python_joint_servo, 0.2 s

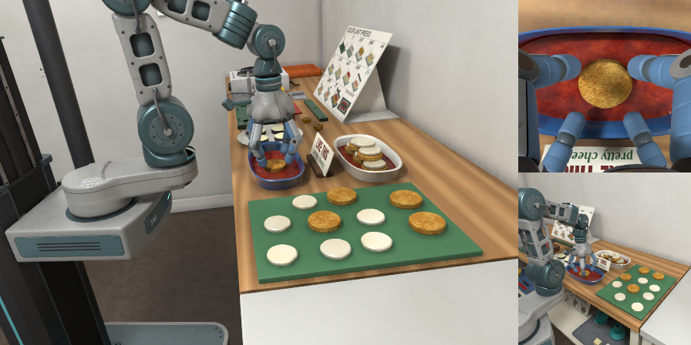R joints -16 -6 -13 135 0 58 -34, 443 136 46, 1 0 -100, 57 82 0, 66, tips 0 -43 158, 42 0 157, 0 42 157, -42 0 158. Torso joints 504. Base. Camera 497 -712 390, -10 90 -42, 99 7 -8
arm.servo_j([-0.278, -0.108, -0.221, 2.352, 0.005, 1.004, -0.587])
arm.gripper.move(0.066)
arm.move_thumb(0.000, -0.043, 0.158)
arm.move_index(0.042, 0.000, 0.157)
arm.move_middle(0.000, 0.042, 0.157)
arm.move_ring(-0.042, 0.000, 0.158)
torso.move(0.504)
base.move(0.000, 0.000, 0.000)

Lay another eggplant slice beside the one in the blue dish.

arm.servo_j([-0.231, -0.093, -0.256, 2.277, 0.004, 1.116, -0.649])
arm.gripper.move(0.072)
arm.move_thumb(0.000, -0.046, 0.158)
arm.move_index(0.046, 0.000, 0.157)
arm.move_middle(0.000, 0.046, 0.157)
arm.move_ring(-0.046, 0.000, 0.157)
